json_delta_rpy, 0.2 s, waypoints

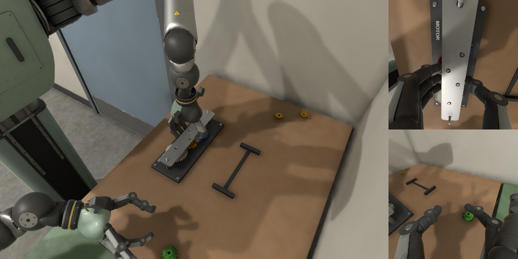R 547 -26 957, 75 54 -39, 58 -81 0, 44, tips 0 -32 145, 23 102 129, 0 30 147, -23 102 129. L 455 275 912, -1 -1 -100, 100 -1 -1, 44, tips 0 32 145, 23 -30 146, 0 -30 147, -23 -30 146. Base. Camera 783 -139 1527, -39 53 -75, 83 55 -5

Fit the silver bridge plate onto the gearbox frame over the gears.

{"right": {"position": {"x": 0.0, "y": 0.1, "z": 0.1}, "grip": 0.36, "thumb": {"thumb_x": 0.0, "thumb_y": -0.4, "thumb_z": 0.3}, "middle": {"middle_x": 0.0, "middle_y": 0.3, "middle_z": 0.1}, "ring": {"ring_x": 0.0, "ring_y": -0.2, "ring_z": -0.2}}, "left": {"position": {"x": -0.1, "y": 0.2, "z": -0.3}, "grip": 0.42, "thumb": {"thumb_x": 0.0, "thumb_y": 6.0, "thumb_z": 0.0}, "index": {"index_x": 0.0, "index_y": -6.0, "index_z": 0.0}, "middle": {"middle_x": 0.0, "middle_y": -6.0, "middle_z": 0.0}, "ring": {"ring_x": 0.0, "ring_y": -6.0, "ring_z": 0.0}}, "base": {"forward": 0.1, "left": 0.1, "turn_left": 0.0}}
